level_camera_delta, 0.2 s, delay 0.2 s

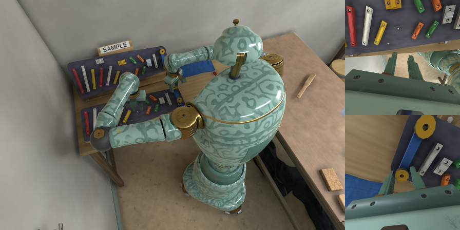R -40 1026 858, 0 100 0, -59 0 -80, 38. L -228 948 662, 0 100 0, 100 0 0, 27. Base. Camera 1120, -4 84 54, 100 5 0

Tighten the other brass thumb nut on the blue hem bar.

R500501501500398500500 L500500500 B500500500
